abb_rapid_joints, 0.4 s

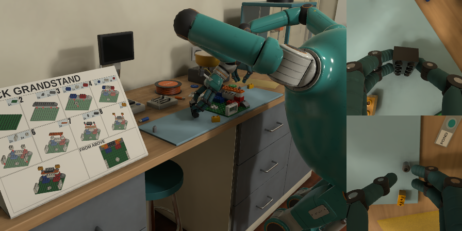R joints 129 72 -102 103 106 -75 53, 521 -216 70, -1 0 -100, 100 1 -1, 20, tips 0 -19 146, 12 18 147, -12 18 147. L joints 133 56 -108 129 -101 98 70, 448 217 61, 32 55 -77, 87 -49 1, 27, tips 0 22 145, 12 -21 146, -12 -22 146. Torso joints 375. Base. Camera -319 1129 494, 65 -67 -37, -72 -70 0
T_ROB_R: MoveAbsJ [128.5,71.8,-101.5,102.5,106.0,-74.8,53.0], vmax, fine, tool0;
T_ROB_R: g_MoveTo 20.2;
T_ROB_R: Set_thumb [0.0,-19.1,145.5];
T_ROB_R: Set_index [11.5,18.2,146.9];
T_ROB_R: Set_middle [-11.5,18.0,146.5];
T_ROB_L: MoveAbsJ [132.9,55.6,-108.2,129.0,-101.4,97.5,69.8], vmax, fine, tool0;
T_ROB_L: g_MoveTo 26.5;
T_ROB_L: Set_thumb [0.0,22.2,145.0];
T_ROB_L: Set_index [11.5,-20.7,146.5];
T_ROB_L: Set_middle [-11.5,-22.2,146.2];
Set_torso [374.9];
Set_base [0.0,0.0,0.0];

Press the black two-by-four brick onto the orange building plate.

T_ROB_R: MoveAbsJ [128.1,71.6,-101.7,102.4,105.8,-74.5,52.9], vmax, fine, tool0;
T_ROB_R: g_MoveTo 20.4;
T_ROB_R: Set_thumb [0.0,-18.7,145.6];
T_ROB_R: Set_index [11.5,18.5,147.0];
T_ROB_R: Set_middle [-11.5,18.1,147.0];
T_ROB_L: MoveAbsJ [124.6,77.7,-97.3,122.5,-85.8,77.7,39.7], vmax, fine, tool0;
T_ROB_L: g_MoveTo 11.9;
T_ROB_L: Set_thumb [0.0,8.3,140.1];
T_ROB_L: Set_index [11.5,-8.8,142.5];
T_ROB_L: Set_middle [-11.5,-12.9,143.7];
Set_torso [377.6];
Set_base [-0.1,0.1,0.0];
